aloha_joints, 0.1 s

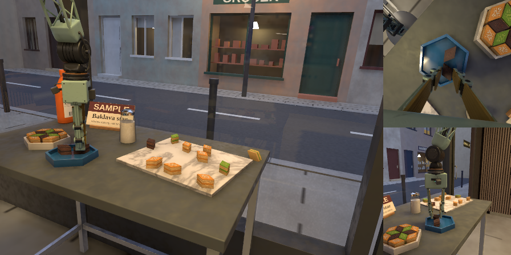R joints -16 36 118 0 26 -112, 668 183 57, 0 0 -100, 79 62 0, 38. Torso joints 223. Base. Camera -41 -590 420, 88 39 -28, 42 -91 5
[-0.279, 0.629, 2.059, 0.002, 0.458, -1.962, 0.22, 0.223, 0.000, 0.000, 0.000]

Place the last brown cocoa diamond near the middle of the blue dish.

[-0.275, 0.603, 2.048, 0.002, 0.494, -1.957, 0.22, 0.223, 0.000, 0.000, 0.000]
